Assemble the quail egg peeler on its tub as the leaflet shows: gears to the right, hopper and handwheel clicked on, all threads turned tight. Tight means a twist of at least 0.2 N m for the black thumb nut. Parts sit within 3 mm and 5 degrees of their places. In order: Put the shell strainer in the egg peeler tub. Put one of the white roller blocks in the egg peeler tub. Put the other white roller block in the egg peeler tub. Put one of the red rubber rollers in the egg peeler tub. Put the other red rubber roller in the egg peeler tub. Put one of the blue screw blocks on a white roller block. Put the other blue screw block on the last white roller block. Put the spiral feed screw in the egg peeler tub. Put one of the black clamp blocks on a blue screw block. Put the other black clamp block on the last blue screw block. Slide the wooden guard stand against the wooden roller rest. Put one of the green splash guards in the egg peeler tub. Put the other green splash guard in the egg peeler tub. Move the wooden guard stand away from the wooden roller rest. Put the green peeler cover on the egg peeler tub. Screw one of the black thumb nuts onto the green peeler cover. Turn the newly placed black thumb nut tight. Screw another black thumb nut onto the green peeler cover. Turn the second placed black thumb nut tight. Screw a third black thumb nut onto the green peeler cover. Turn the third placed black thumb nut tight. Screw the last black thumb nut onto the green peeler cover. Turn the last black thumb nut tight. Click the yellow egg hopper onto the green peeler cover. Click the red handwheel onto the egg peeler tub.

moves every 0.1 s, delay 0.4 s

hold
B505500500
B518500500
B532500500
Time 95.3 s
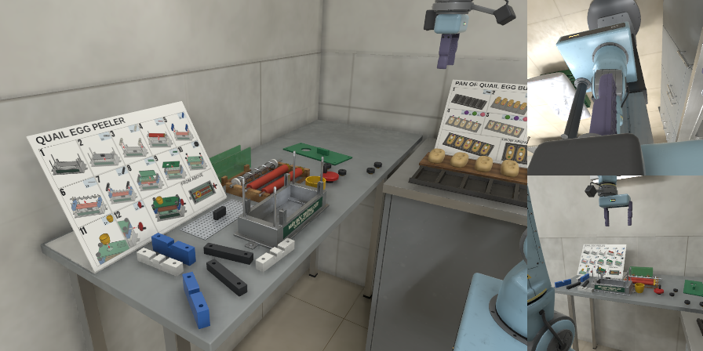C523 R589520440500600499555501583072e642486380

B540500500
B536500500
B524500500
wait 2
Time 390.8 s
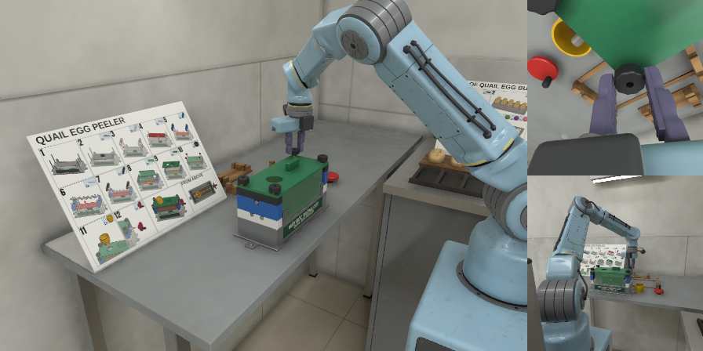C523 R524581491500600501413500451025e549500419

R500500500500500500511
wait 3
R500500500500494500500
R500501503499473500500
R499502506499453500500
R496502507500445500500
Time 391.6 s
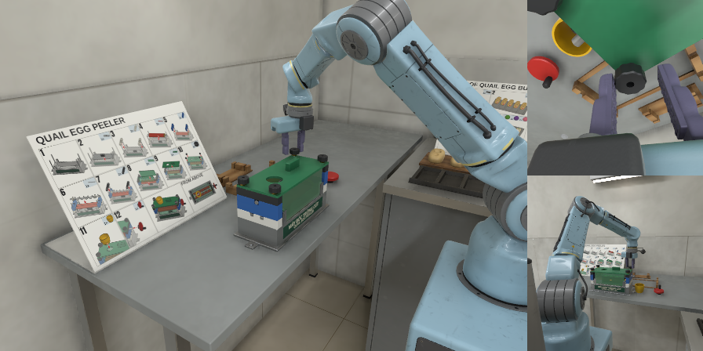C523 R524581491500600501413500451036e549501419

R493500504500443500500
R492499502500443500500
R493500501500444500500
R493500499500444500500
R492500497500443500500
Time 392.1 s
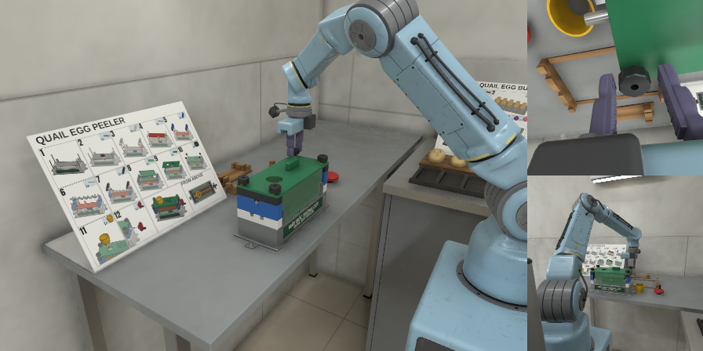C523 R524582493500600500455500410036e554498424

R493500495500442500500
R495500494500443500500
R497499493500444500500
R498500492501444499500
R499500492501444499500
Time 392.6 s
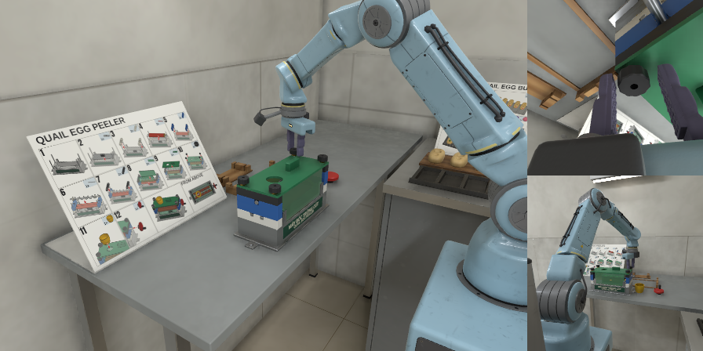C523 R519582493500600500557500418036e561495432

R501500492500443500500
R503500493500443500500
R504500493500443499500
R505500494500443499500
R507500496500444500500
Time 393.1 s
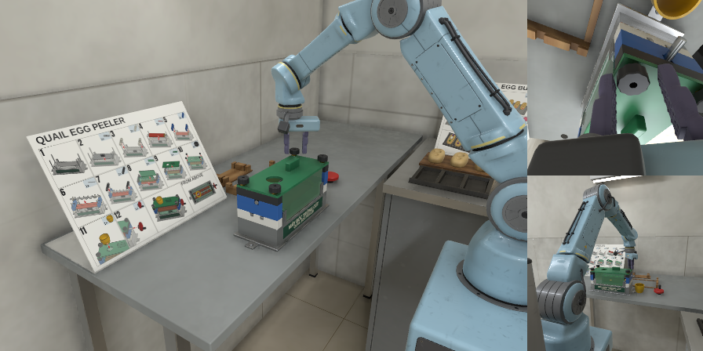C523 R518581489500600500599500512036e568492436

R508500498500444500500
R507500499500446500500
R507501500500446500500
R508500502500446500500
R507499503500446499500
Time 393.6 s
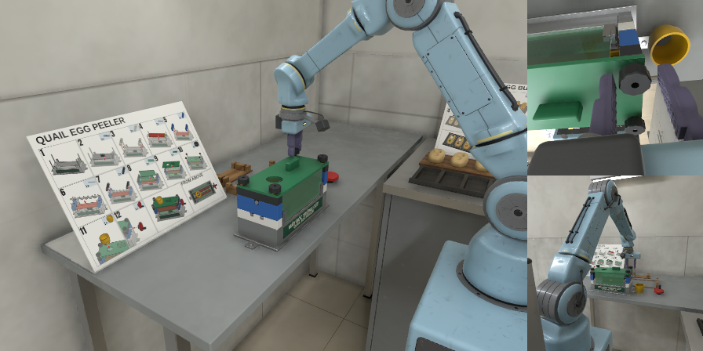C523 R520582486500600500536500593036e576490440

R506500504500446499500
R504501506500446500500
R504501507500446500500
R501500507500446500500
R497500507500446499464
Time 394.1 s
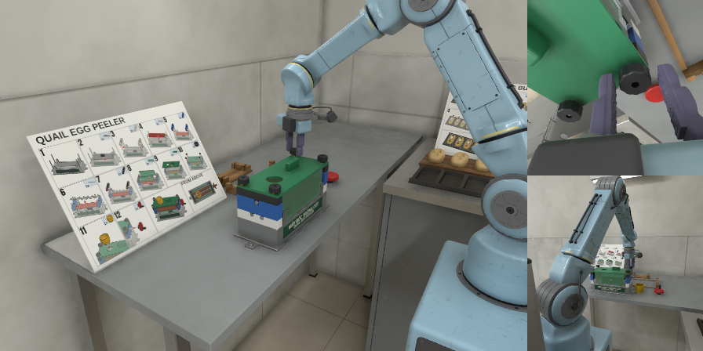C523 R524581486500600500439500580036e583489446

R497500505500461499500
R499500502499482500500
R499500500
hold
hold
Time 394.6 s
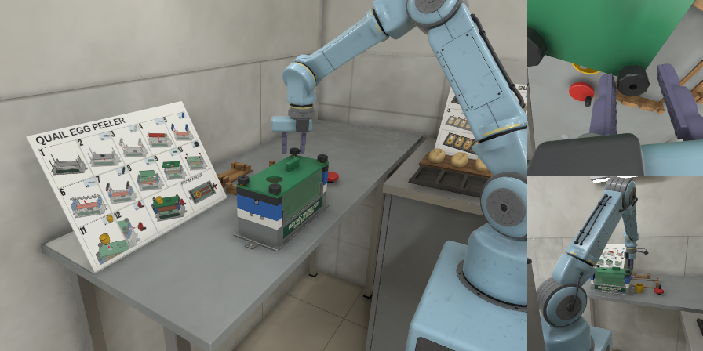C523 R525581489500600500401500490036e588492453

hold
hold
R500500497500523500500
R500500495500546501500
R499500494500554501500
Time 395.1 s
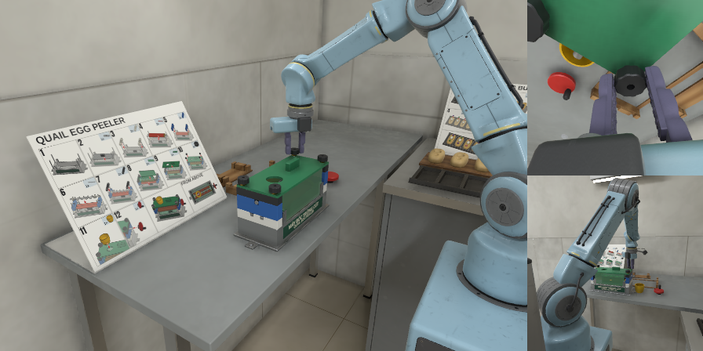C523 R525581490500600500403500474026e589493455

R498500494500554501500
R497500495500554500500
R496500496500554500500
R495500497501554501500
R495500498501554501500
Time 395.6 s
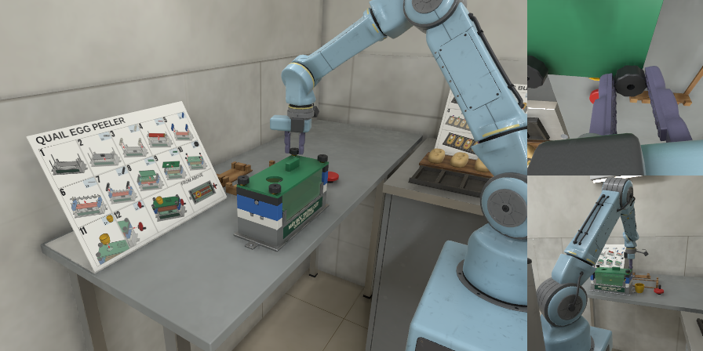C523 R525582488500600500407500537026e586491451

R495500499500555500500
R495499500500556500500
R495500501500557500500
R495499502500557500500
R496499503500557501500
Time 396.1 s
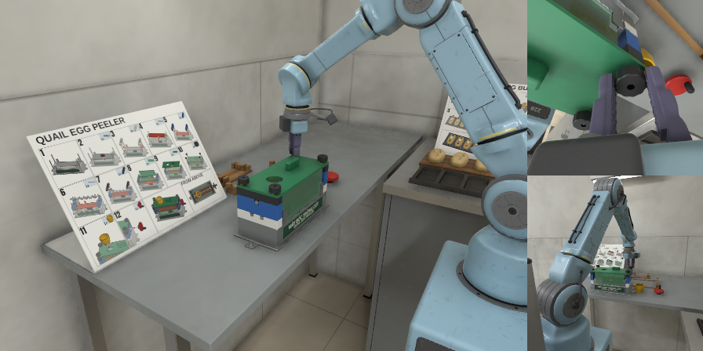C523 R522582486500600500484500599026e580490444

R497499504500558501500
R498499505500558500500
R500499505500557500500
R501499505499557500500
R502499505499557500500
